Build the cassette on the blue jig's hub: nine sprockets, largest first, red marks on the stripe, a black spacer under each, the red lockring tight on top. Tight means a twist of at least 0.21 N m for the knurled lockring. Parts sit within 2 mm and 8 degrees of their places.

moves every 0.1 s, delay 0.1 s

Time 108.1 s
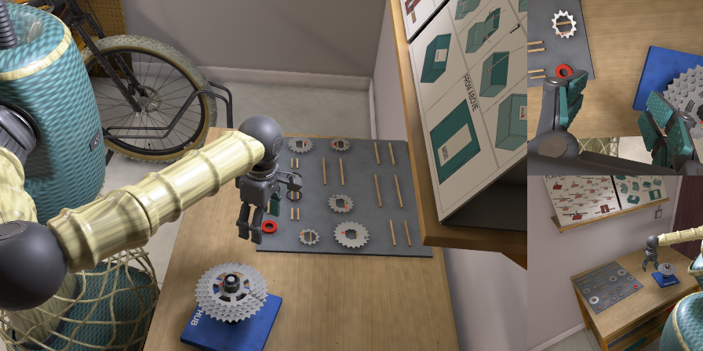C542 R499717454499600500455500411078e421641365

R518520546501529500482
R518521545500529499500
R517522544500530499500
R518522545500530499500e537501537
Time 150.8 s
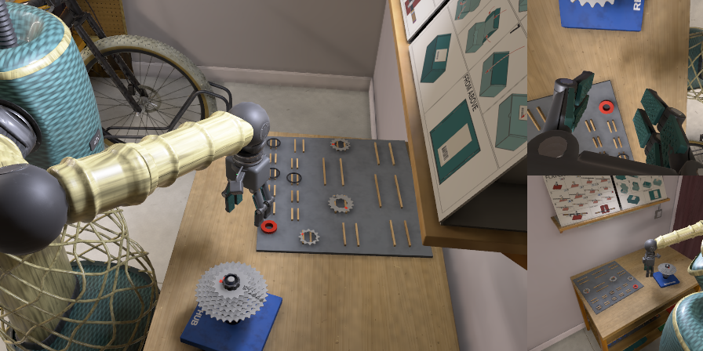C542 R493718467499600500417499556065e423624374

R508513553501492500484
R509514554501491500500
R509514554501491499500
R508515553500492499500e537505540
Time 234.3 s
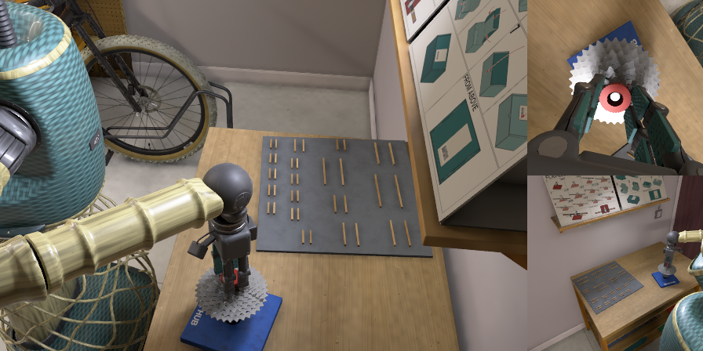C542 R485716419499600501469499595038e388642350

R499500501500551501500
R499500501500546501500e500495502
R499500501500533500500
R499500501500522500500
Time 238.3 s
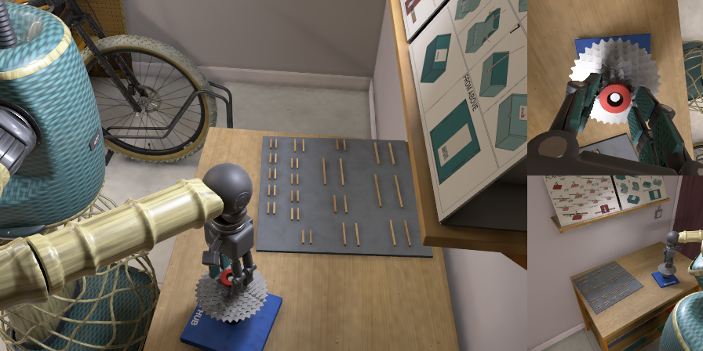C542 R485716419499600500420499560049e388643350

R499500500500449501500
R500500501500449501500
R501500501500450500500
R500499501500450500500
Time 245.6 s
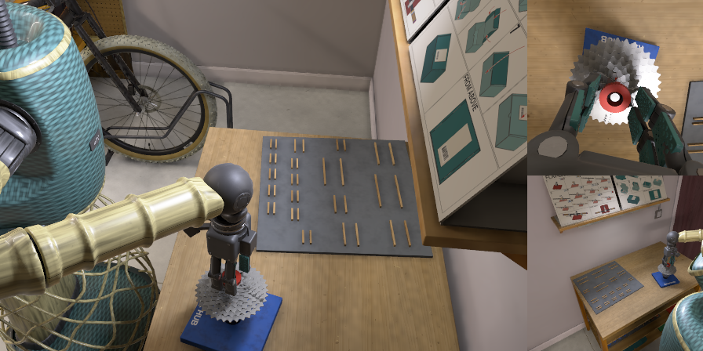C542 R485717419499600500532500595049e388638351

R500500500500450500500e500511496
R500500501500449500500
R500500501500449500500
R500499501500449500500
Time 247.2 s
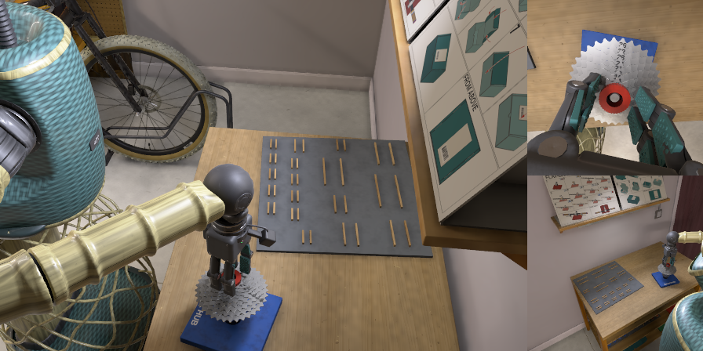C542 R485717418498600500461500408049e389649348

R500499502500449500500
R500500501500450500500
R500500500500463500500
R499500500500483500500
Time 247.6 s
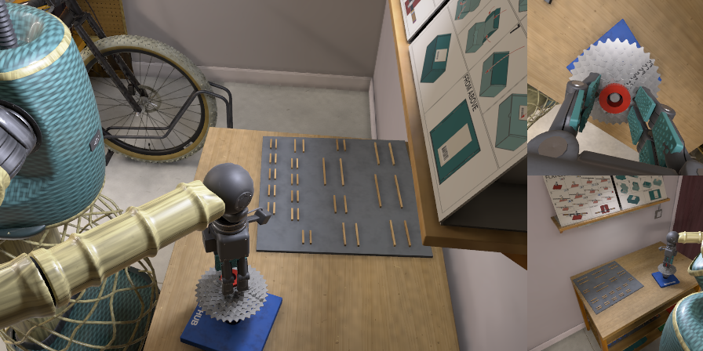C542 R485717419499600500533501406049e389651348

hold
hold
R500500501500501500482
hold
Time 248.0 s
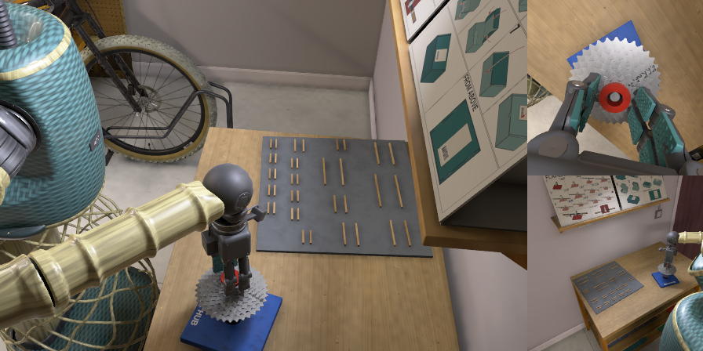C542 R485717419499600500541501409049e389652347

R500500501500500500500
hold
hold
R500499501500512500500
R500499501500531500490
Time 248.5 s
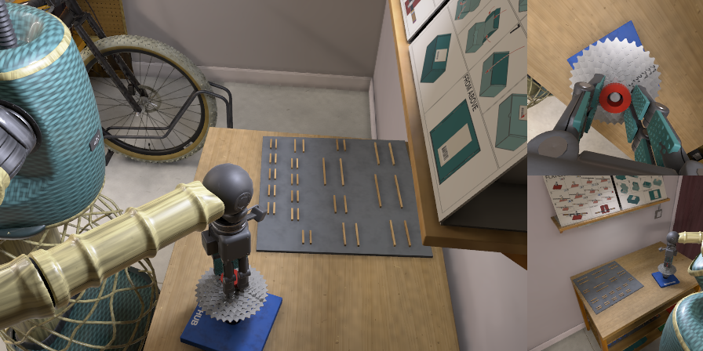C542 R485717419499600500540501408038e389652347

R500499501500544500500
R500499501500549500500
R500499501500551500500e500499500
R500499501500551500500
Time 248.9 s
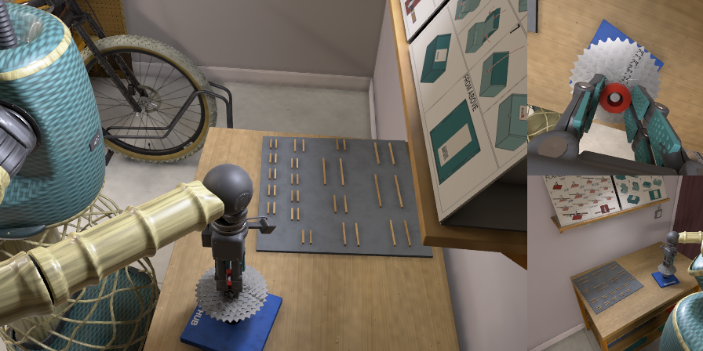C542 R485717419499600501483500402038e389650348

R500499501500551500500
R500499501499551500500
R500499501499551500500
R500499501500551500500
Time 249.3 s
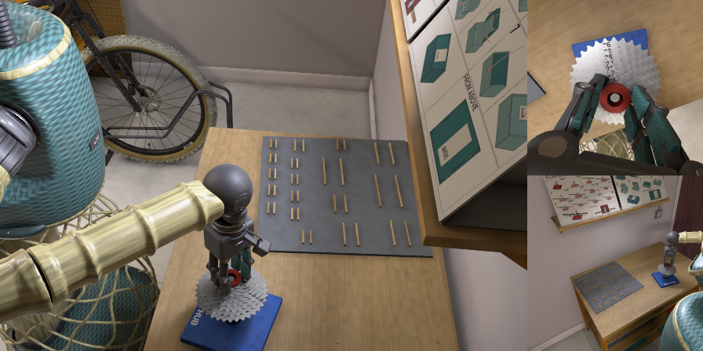C542 R485717419499600501419499442038e389648348

R500499501500551500500
R500499501500551500500
R500499501500551500500e500497501
R500499501500551501500
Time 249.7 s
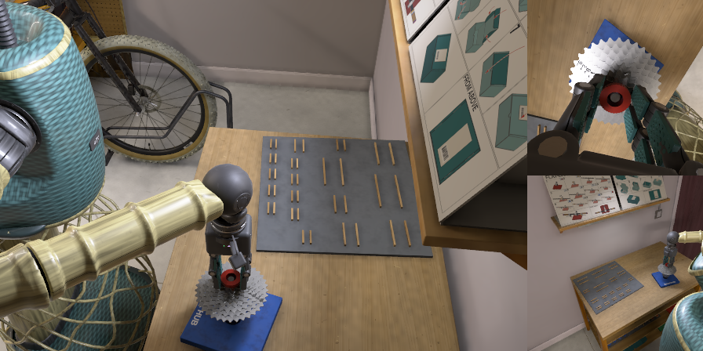C542 R485717419499600501401499515038e388646349

R500499501500551500500
R500499501500551500500
R500499501500551501500
R500499501500551500500
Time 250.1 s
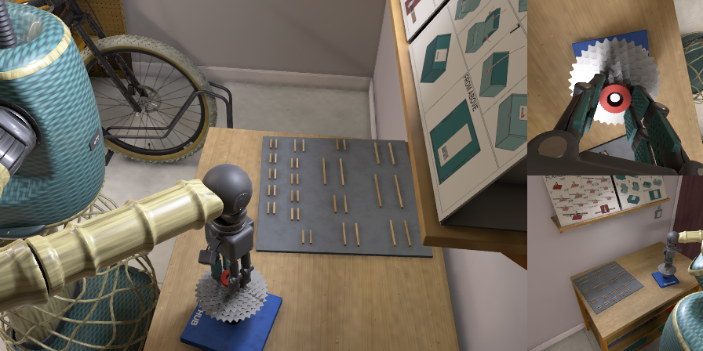C542 R485717419499600501440499580038e388643350

R500500501500552500500e499495502
R500500501500551500500
R500500501500551500500
R500501501500551500500
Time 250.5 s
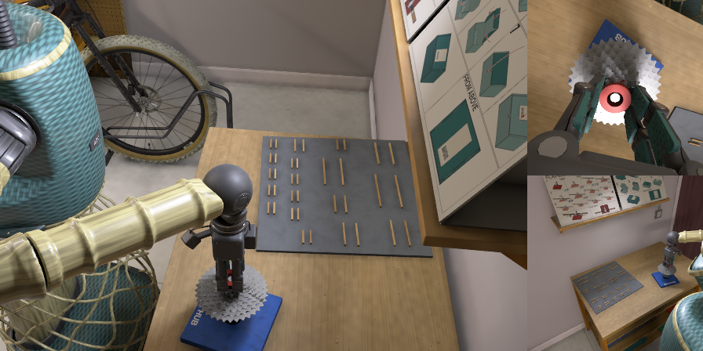C542 R485717419499600501513499599038e388640351

R500501501500551500500e500494502
R500502501500551500500
R500502501500550500500
R500503501500543500500
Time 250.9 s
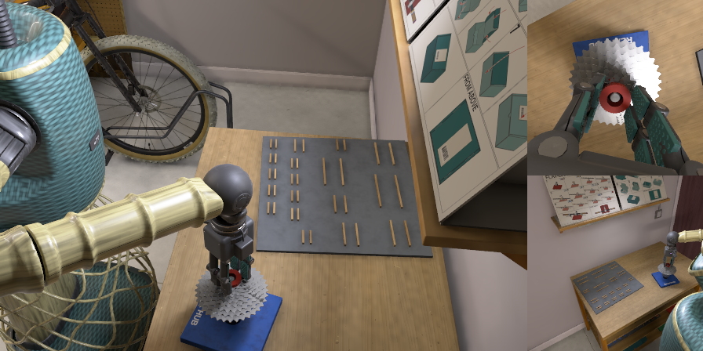C542 R485717419499600501578500562038e388637352

R500503501500534500500
R500503501500524500500e501499501
R500503501500518500500
R500503501500515500500
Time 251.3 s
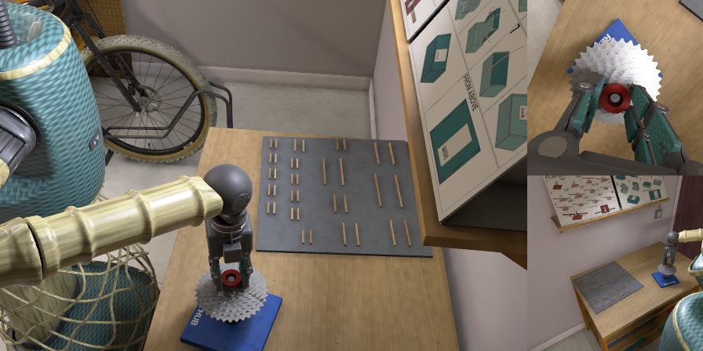C542 R485717419499600501599501514038e388634353

R500503501500513500500
R500503501500511500500
R500503501500508500500
R500503501500505500500
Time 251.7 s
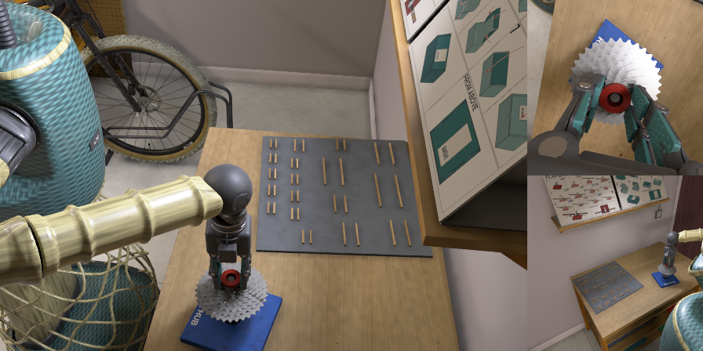C542 R485717419499600501600501495038e388633354

hold
hold
R500503501500504500500
R500503501500507500500
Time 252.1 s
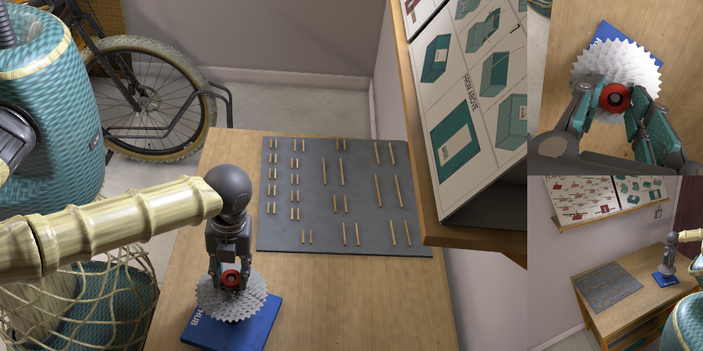C542 R485717419499600501600501491038e388633354

R500503501500506500500
R500500501500500500500
hold
hold
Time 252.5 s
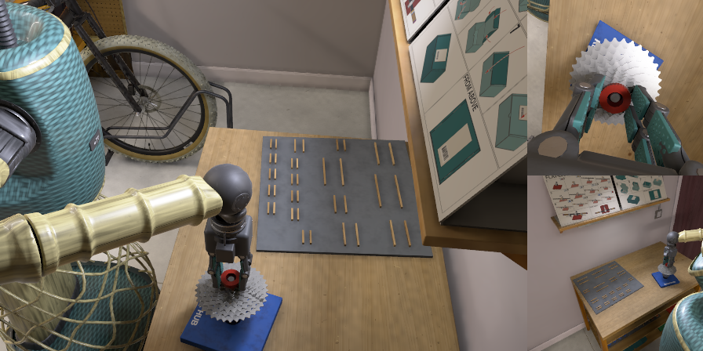C542 R485717419499600500599501486038e388632354

hold
hold
R500500500500499500511
hold
hold
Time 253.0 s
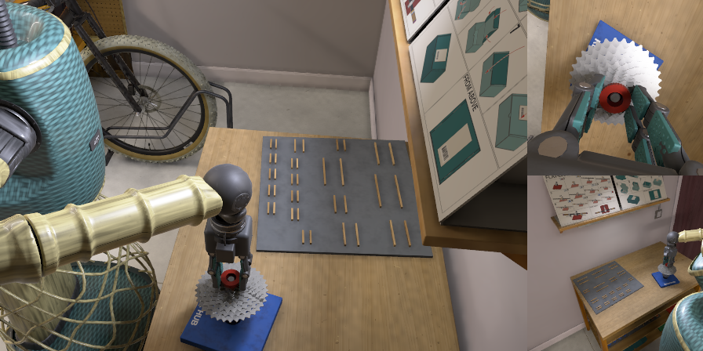C542 R485717419499600500599501487045e387632354

hold
R500499501500500500507
hold
hold
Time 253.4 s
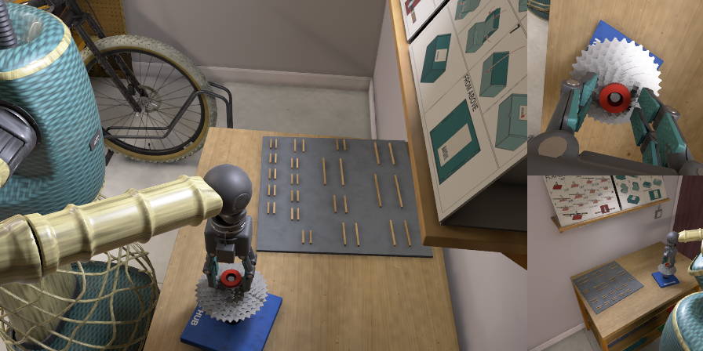C542 R485717419499600501599501487057e387632354

R500493501
R500483501
R500471501
R499462501
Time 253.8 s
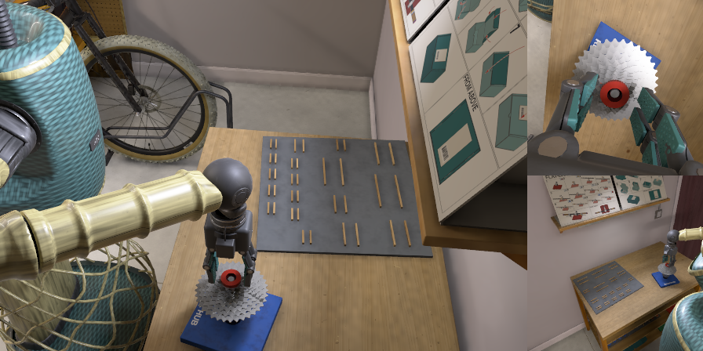C542 R485712419499600501599501487057e387631354

R499460501
R500463501
R500471501
R500481501
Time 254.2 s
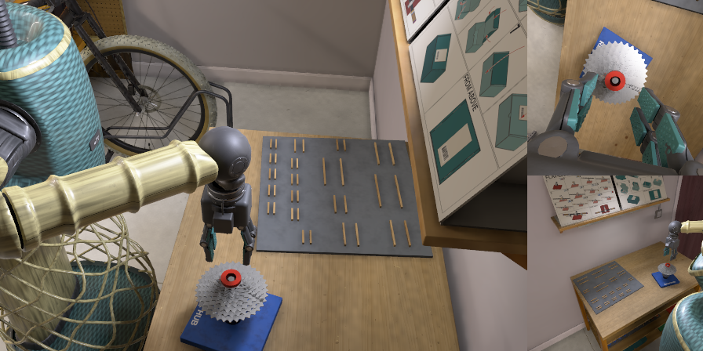C542 R485696419500600501599500487057e383626356

R500490500
R500496500
Re501503499
R500500501
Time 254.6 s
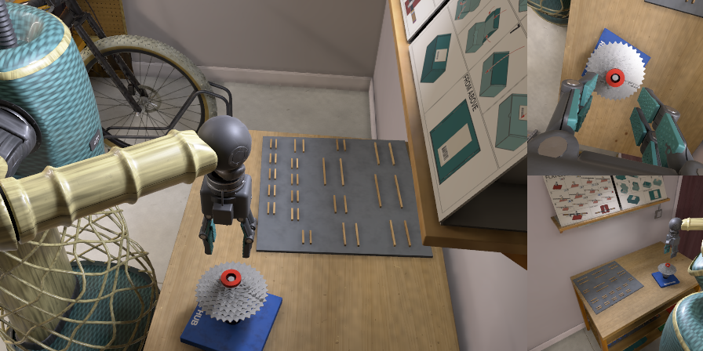C542 R485692419499600500599501487056e383624356

hold
hold
hold
hold
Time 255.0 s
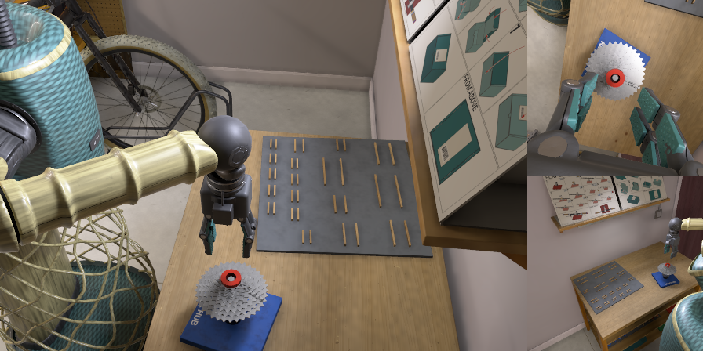C542 R485692419499600500599501487057e383625356

hold
hold
hold
hold
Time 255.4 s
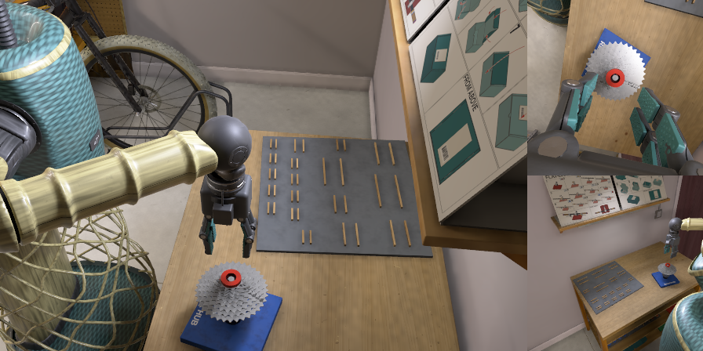C542 R485692419499600500599501487057e383625356

done
